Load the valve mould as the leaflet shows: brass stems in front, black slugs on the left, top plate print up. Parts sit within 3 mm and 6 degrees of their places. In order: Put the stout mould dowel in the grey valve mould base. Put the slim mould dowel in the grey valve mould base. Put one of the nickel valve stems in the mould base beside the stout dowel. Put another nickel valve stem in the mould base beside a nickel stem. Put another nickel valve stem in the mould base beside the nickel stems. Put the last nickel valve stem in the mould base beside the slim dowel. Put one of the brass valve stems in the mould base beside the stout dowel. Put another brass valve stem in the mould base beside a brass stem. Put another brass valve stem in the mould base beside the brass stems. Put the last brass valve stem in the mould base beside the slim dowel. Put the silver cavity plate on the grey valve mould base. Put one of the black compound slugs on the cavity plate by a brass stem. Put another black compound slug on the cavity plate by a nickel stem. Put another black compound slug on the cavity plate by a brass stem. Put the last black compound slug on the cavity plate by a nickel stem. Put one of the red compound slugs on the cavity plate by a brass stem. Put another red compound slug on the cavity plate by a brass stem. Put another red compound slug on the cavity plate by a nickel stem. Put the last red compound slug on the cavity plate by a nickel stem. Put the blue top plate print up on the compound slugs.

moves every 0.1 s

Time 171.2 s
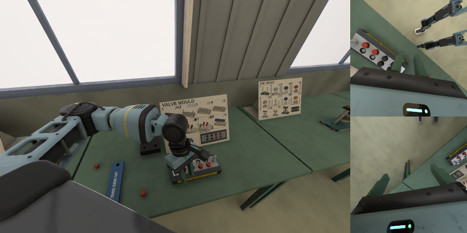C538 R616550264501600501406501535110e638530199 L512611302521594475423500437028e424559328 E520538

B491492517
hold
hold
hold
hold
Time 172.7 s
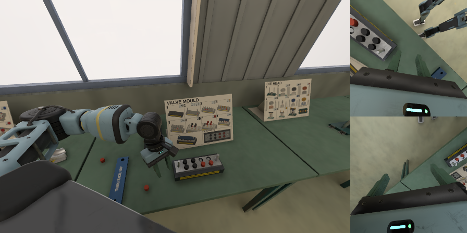C538 R616550264501600501406501534110e638530198 L487615311517596478421501439039e400558319 E520538

L449508518504503504500
L448508518504503504500
L448509518504502503500
L448508518504502503500
L449507518504503504503
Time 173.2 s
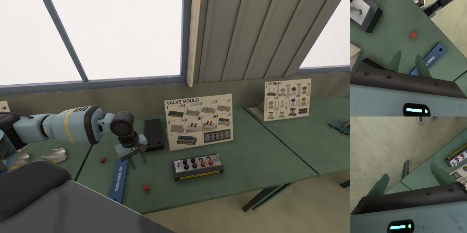C538 R616550264501600501406501534110e638530198 L461619320512598484419501442039e380555304 E520538

L449508518504503504500
L449508518504502503500
L448508518504502503500
L448508518504503503500
L449508519505503503500
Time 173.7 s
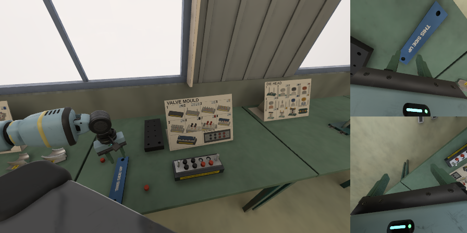C538 R616550264501600501406501534110e638530198 L431624331505600492415500447042e368551290 E520538

L449508519505502503500
L449510518504502503500
L451514517504502503500
L458521514
L467526511502501501500
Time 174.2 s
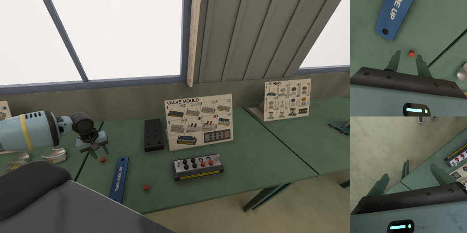C538 R616550264501600501406501534110e638530198 L407630340501600499414500450042e363549281 E520538

L481523507
L493518502
L500509500
L501503500
hold
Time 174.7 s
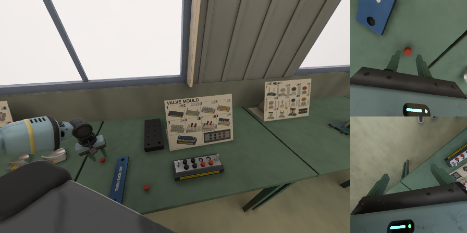C538 R616550264501600501406501534110e638530198 L400639342500600500413500450042e363551282 E520538

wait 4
L501499501
hold
hold
hold
L500504500
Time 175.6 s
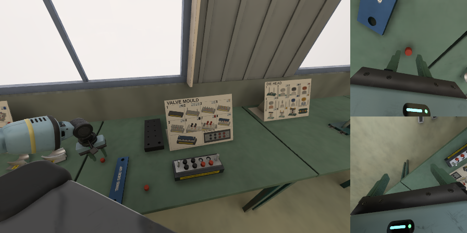C538 R616550264501600501406501534110e638530198 L400639342500600500413500450042e363551282 E520538

L501508501500500501500
L501512500
L500513500
L499511500
L500507500
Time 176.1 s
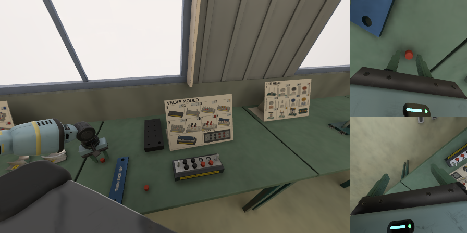C538 R616550264501600501406501534110e638530198 L400644343500600500413500450042e365552285 E520538

L500504500
hold
hold
L500500499500500500460
L500500499500500500460
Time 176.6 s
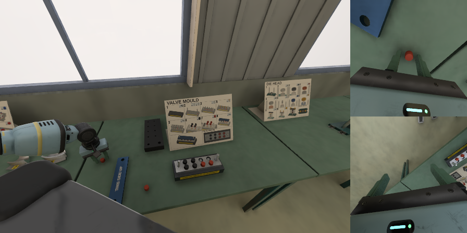C538 R616550264501600501406501534110e638530198 L400645343500600500413500450032e365553285 E520538

L500500500500500500468
hold
hold
hold
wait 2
L501489500
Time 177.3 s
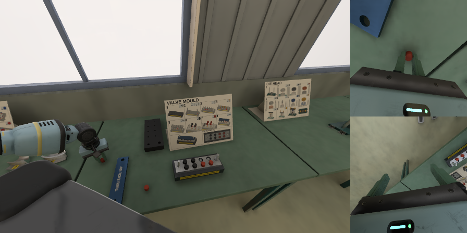C538 R616550264501600501406501534110e638530198 L400645342500600500413500450018e365553285 E520538

L504479500
L518473499
L534473499
L545479499
L550486499
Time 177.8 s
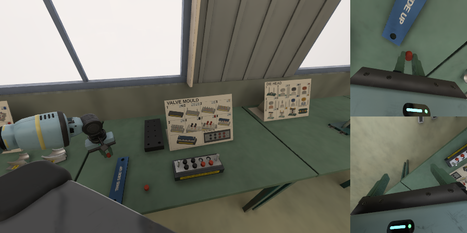C538 R616550264501600501406501534110e638530198 L416632342499600500413500450018e366552287 E520538

L552491499
L553494498
L553495498e523509529
L552495498
L553494499
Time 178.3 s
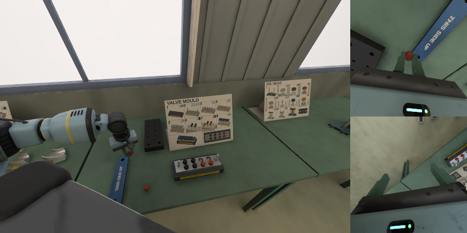C538 R616550264501600501406501534110e638530198 L442629341499600500413500450018e377557301 E520538

L553495498
L552495499
L552495499e538506527
L553495498
L553494498
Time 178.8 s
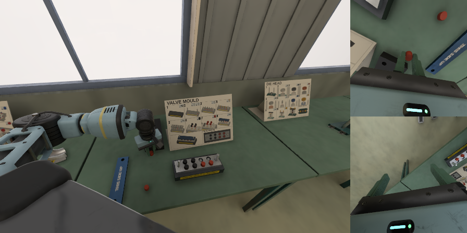C538 R616550264501600501406501534110e638530198 L473626340499600500413499450018e397562317 E520538

L553495498500500499500
L553494498
L552495498e548501516
L552495498
L553495499
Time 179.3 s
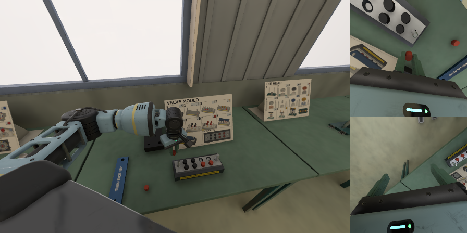C538 R616550264501600500406501534110e638530198 L499623339499600500413499450018e423564325 E520538

L553494499
L552494498
L553495498e552496499
L553497498e553495496
L552501498
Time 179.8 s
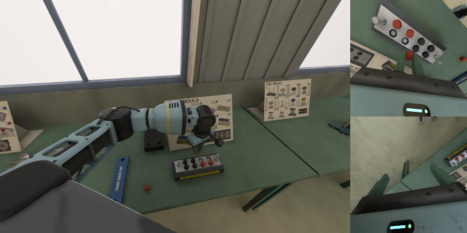C538 R616550264501600501406501534110e638530198 L528620338499600500413499450018e451564326 E520538

L546510498
L537516499
L521519499
L507516500
L500509501
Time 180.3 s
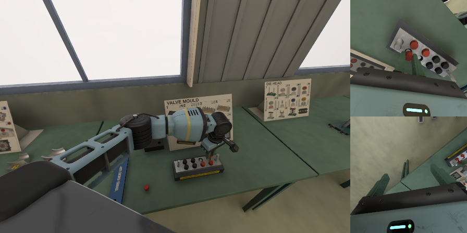C538 R616550264501600501406501534110e638530198 L544628337500600500413500450018e468567321 E520538

hold
L500501500
hold
hold
L500502500
L501505501
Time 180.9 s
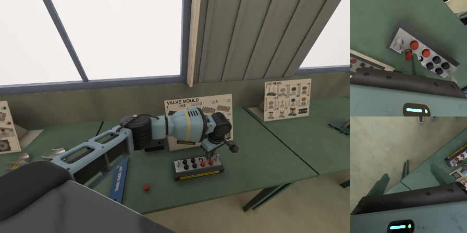C538 R616550264501600501406501534110e638530198 L544629337500600500413500450018e468568320 E520538

L501507501
L500507501
L499506501
L499505501
L499505501
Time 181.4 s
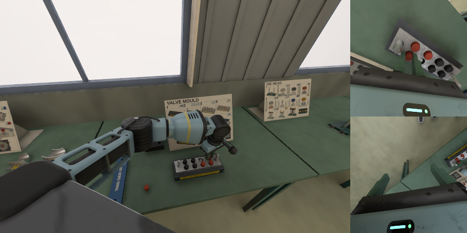C538 R616550264501600501406501534110e638530198 L544632337500600500413500450018e469569320 E520538

L500504500
hold
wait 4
L500501499
hold
hold
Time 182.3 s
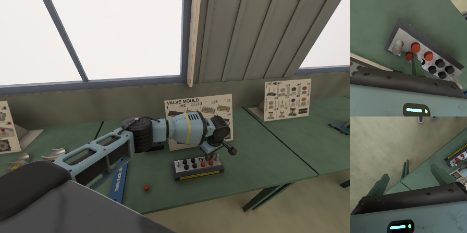C538 R616550264501600501406501534110e638530198 L544633337500600501413500450018e469570320 E520538

L499501500500500501510
hold
L500501500
hold
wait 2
L500491500
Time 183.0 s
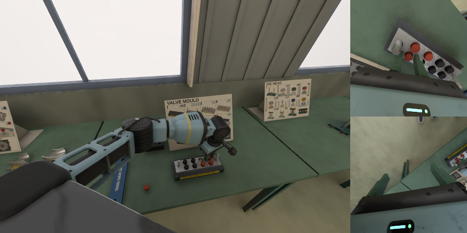C538 R616550264501600501406501534110e638530198 L544633337499600501413500450028e469570319 E520538

L498480498e494488506
L487473491e480486511
L474475481499501500505e467491513
L464483474499502500500e459497512
L459494469500503500508e456502509
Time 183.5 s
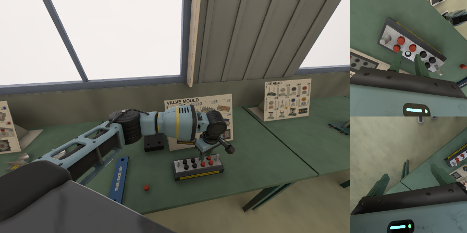C538 R616550264501600501406501534110e638530198 L534622330500600500412500452033e457565325 E520538

L457502469500504500500e456505506
L456505470499504500504e457505503
L454506473499503501500
L452505476499503501500
L450505480499504500500
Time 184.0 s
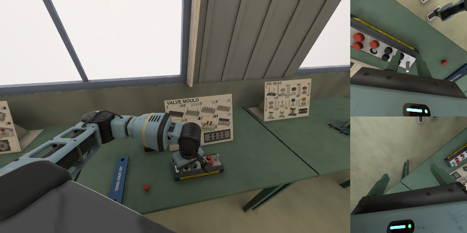C538 R616550264501600501406501534110e638530198 L509624315500600500409500457041e433567326 E520538

L450505484500504500500
L448506487500503501500
L448506490499503501500e449495486
L448508493499504500500e448493482
L450512494499504500500e450494479
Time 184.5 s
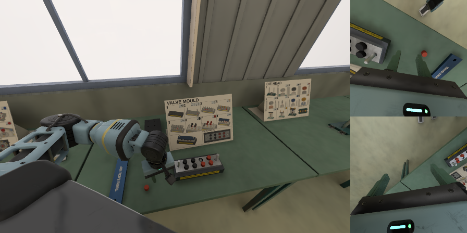C538 R616550264501600501406501534110e638530198 L482627309500600500407500464041e405566320 E520538

L457520494
L468523496500501501500
L482522498
L494517500
L499509500
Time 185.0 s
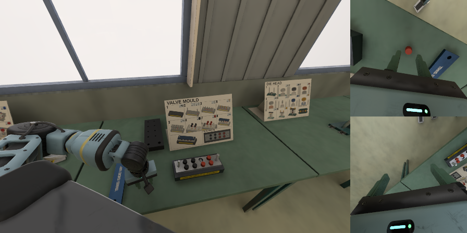C538 R616550264501600501406501534110e638530198 L467637307500600500406499466041e392568312 E520538

hold
hold
L501508499
L501515498500501499500
L501516498
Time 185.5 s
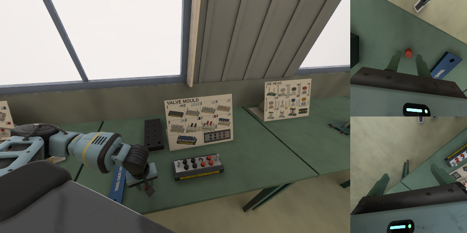C538 R616550264501600501406501534110e638530198 L468641307500600500406500467041e392570311 E520538

L500512499
L500507500
hold
hold
L500500500500500500460
hold
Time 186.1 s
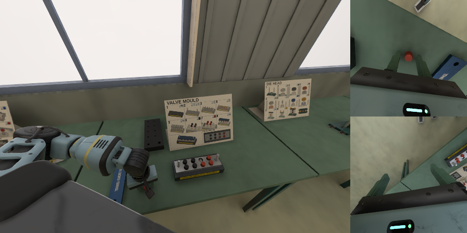C538 R616550264501600501406501534110e638530198 L468645307500600500406500467041e392571311 E520538

hold
hold
hold
hold
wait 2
L500489500
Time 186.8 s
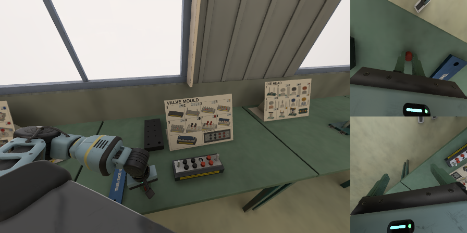C538 R616550264501600501406501534110e638530198 L468645307500600500406500467018e392571311 E520538

L503478501
L517471503e514490512
L532470503e531493521
L544475505e543498524
L550484506e550503522
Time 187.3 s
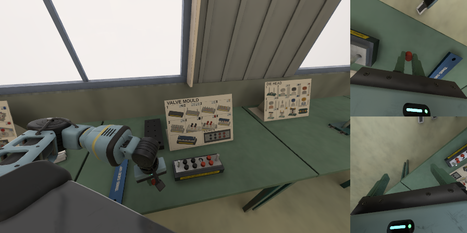C538 R616550264501600500406501534110e638530198 L480631308500600500406500467018e403568318 E520538

L552488508501499500500e552502519
L551490511
L549491515
L548491519
L546490525
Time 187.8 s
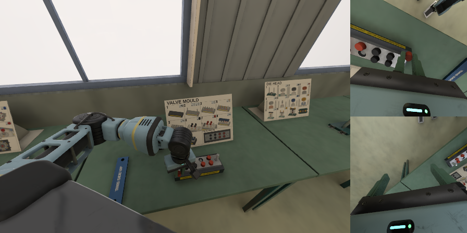C538 R616550264501600500406501534110e638530198 L507626315500600500406500466018e430568326 E520538

L544491529
L542493532
L540496533e538491499
L534506530501501499500
L528515526
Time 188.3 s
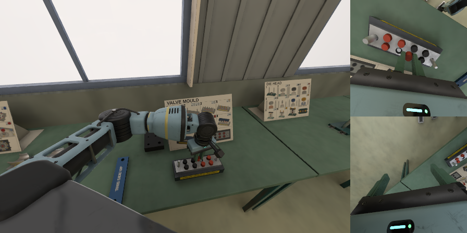C538 R616550264501600501406501534110e638530198 L529623331500600500406500466018e452565326 E520538

L516519515
L506515506
L500510502
hold
hold
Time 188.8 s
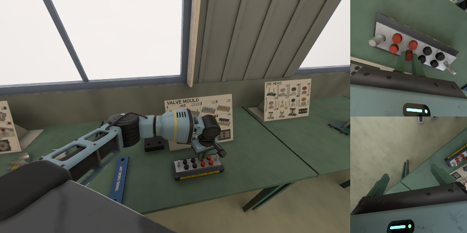C538 R616550264501600501406501534110e638530198 L534630335500600501406501467018e457568324 E520538

hold
L500502499
L500504499
L499506500
L499506501
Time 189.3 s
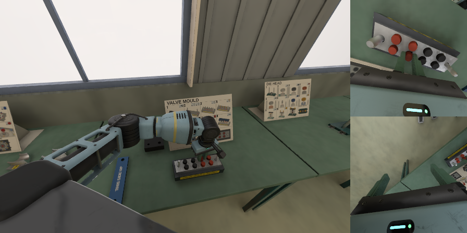C538 R616550264501600501406501534110e638530198 L534631335500600501406501467018e457569324 E520538

L499506501
L500505500
hold
hold
L500502500500500500510
hold
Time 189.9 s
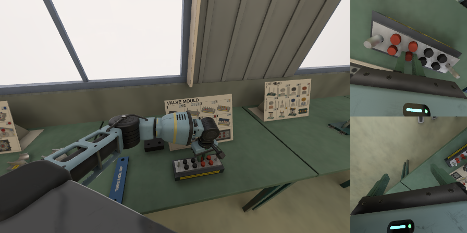C538 R616550264501600501406501534110e638530198 L533633336500600501406501467023e457570323 E520538

hold
hold
hold
hold
L500490500
L498479499
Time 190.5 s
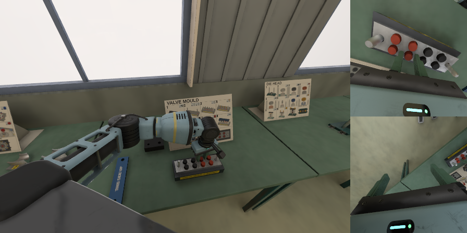C538 R616550264501600501406501534110e638530198 L533630335500600501406501467028e457570323 E520538

L488470498
L474468496e473483510
L461476494500501500500e460486509
L453487492500502501500e453493505
L449496491499503501500e450498501
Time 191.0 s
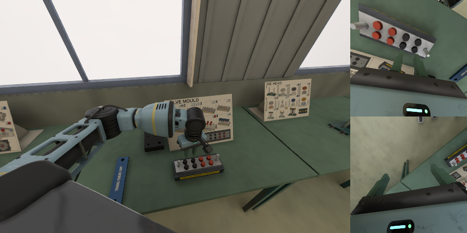C538 R616550264501600501406501534110e638530198 L515618332500600502405501469028e440563327 E520538

L449501491499503500500e449500497
L448505491499503500500e449501493
L449506491499503500500e450500490
L448508490499503501500e450499487
L448507490500502501514
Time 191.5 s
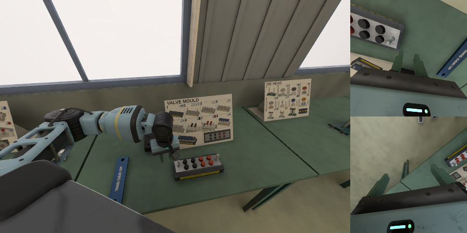C538 R616550264501600501406501534110e638530198 L487621327500600501403501474028e412563323 E520538

L449507491500502501500
L449507491499503501529
L449507491499503500500
L450507491500503500517
L449507491
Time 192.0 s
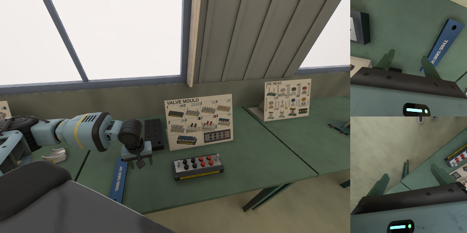C538 R616550264501600501406501534110e638530198 L460625323500600501402501479073e386561309 E520538

L449508491499502501510
L450510491499503501500
L452514491
L459520493500502500500
L469525494
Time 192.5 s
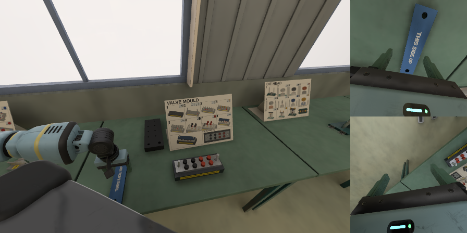C538 R616550264501600501406501534110e638530198 L437632319500600500402500483082e368555290 E520538

L482522497
L494516500
L499509500
hold
hold
hold
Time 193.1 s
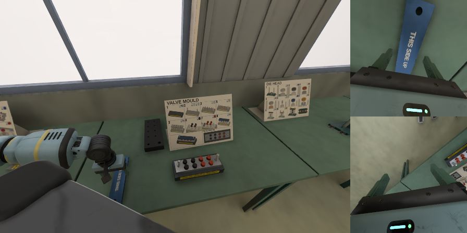C538 R616550264501600501406501534110e638530198 L432639318500600500401500483082e367555288 E520538

L501504501
L501509502
L500514501500501500500
L500515500
L500513500500500500500
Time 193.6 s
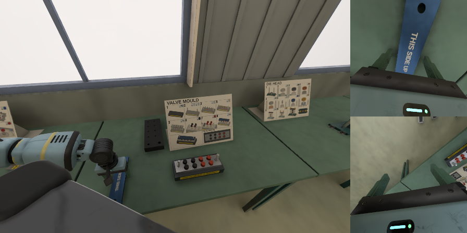C538 R616550264501600501406501534110e638530198 L432645318500600500401500484082e368557289 E520538

L500509500
L500505500
hold
hold
L500499500500500500460
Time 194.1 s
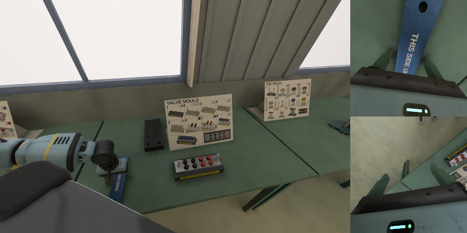C538 R616550264501600501406501534110e638530198 L432647318500600500401500484081e369558290 E520538

L500500500500500500460
L500500500500500500460
L500500500500500500460
L500500500500500500490
L500500500500500500490
L500500500500500500490
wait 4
L501490500
L503478501500501500500
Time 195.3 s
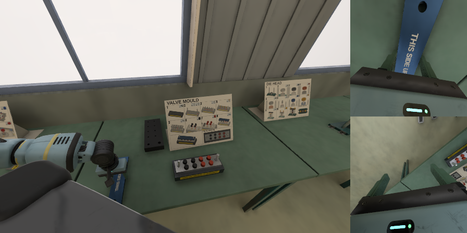C538 R616550264501600500406501534110e638530198 L432646318500600500401499483058e368558290 E520538

L517467507500506500500e504493508
L532461511500513500500e515498521
L544467515500521500500e523504531
L549476516500526499500e532508536
L550484517500529500500e537509538
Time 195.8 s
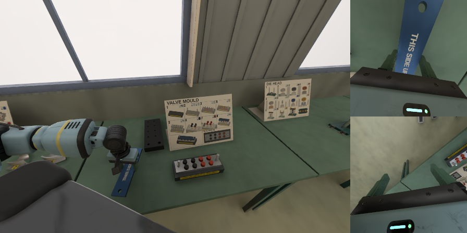C538 R616550264501600501406501534110e638530198 L446632323499600499400499507058e377558301 E520538

L550485517501529500500e541506536
L550486516501529500500e543504533
L551486517500529499500e545502530
L551487517500529499500e546500527
L551487517501528500500e547498524
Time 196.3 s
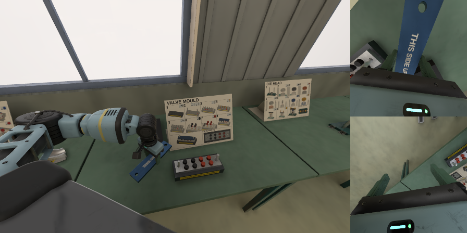C538 R616550264501600500406501534110e638530197 L476626333499600500423499564058e401561319 E520538

L550486516501528500500e549497520
L550487516500529500500e549496517
L550486517501529499500e549494513
L549487516501528499500e549494510
L547486515501522499500e547493507
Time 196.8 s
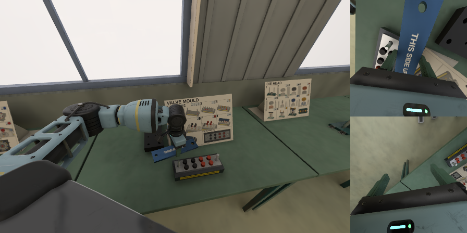C538 R616550264501600501406501534110e638530197 L503620342499600501468498595058e428559327 E520538

L542489513500515500500e543495504
L530490510500508500500e532495501
L518492507501503500500e519496500
L507494503e508497500
Le502499500
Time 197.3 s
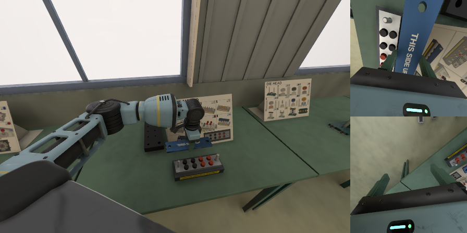C538 R616550264501600501406501534110e638530197 L518617346498600502483498599058e443558328 E520538

L500496500500500499500
hold
hold
L505496493
L510496485
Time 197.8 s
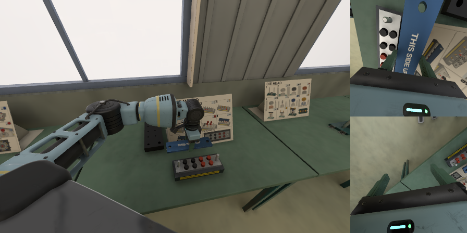C538 R616550264501600500406501534110e638530197 L518618346499600502483498598058e443558328 E520538

L517498476499501499500
L521499471e514502499
L520500472499501499500e514502499
L515501479499501499500e511502498
L509501488e506501498
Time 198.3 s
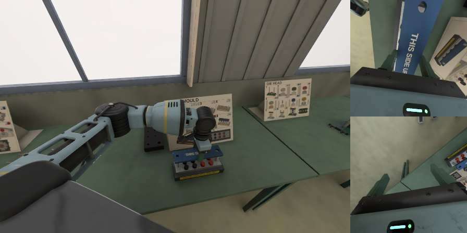C538 R616550264501600500406501534110e638530197 L527619333501600500484500599058e450560327 E520538

L504502494e503501499
L501504497e501503500
L500504499e500502500
L500504500e500502499
L500503500e500502499
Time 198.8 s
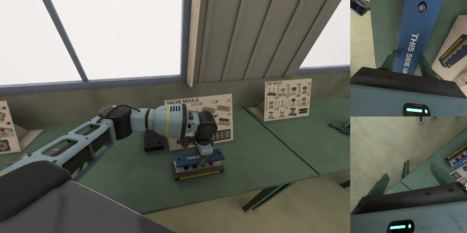C538 R616550264501600501406501534110e638530197 L529623331501600500484500599058e451562326 E520538

L500501499e500501500
Le499499500
hold
L500495500
L499497500
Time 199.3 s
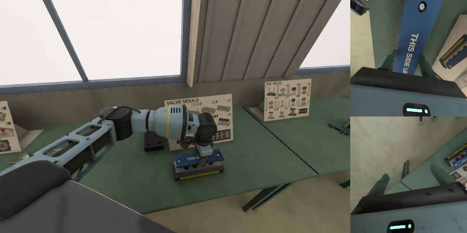C538 R616550264501600500406501534110e638530198 L529625331501600500484500599058e451563326 E520538

L500501500
L500505500
L500507499
L500505500
L500502500
